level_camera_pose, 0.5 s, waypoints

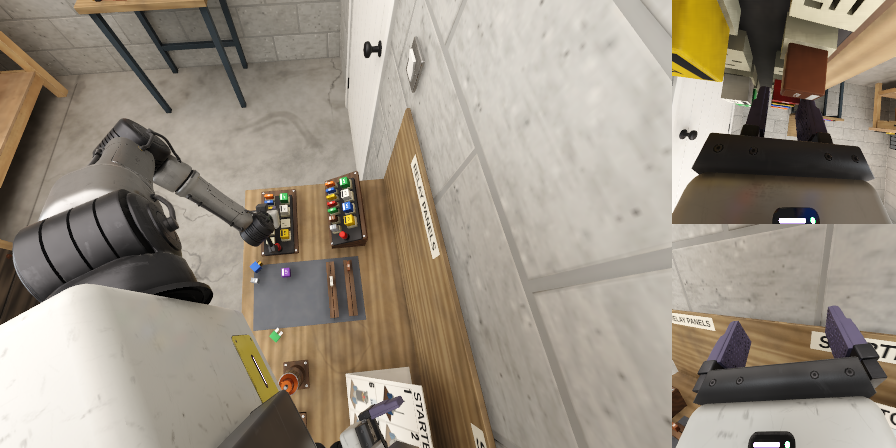R 117 514 -166, 83 -38 42, 38 -17 -91, 94. L -234 844 370, -6 77 64, -100 0 -9, 35. Base. Head 56 69. Camera 907, 0 93 36, 100 0 0
R529628209583462542538483409094 L442711342494577564400500491035 B500500500 E500500

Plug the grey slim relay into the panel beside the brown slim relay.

L440702333493589546400496493035 E499500
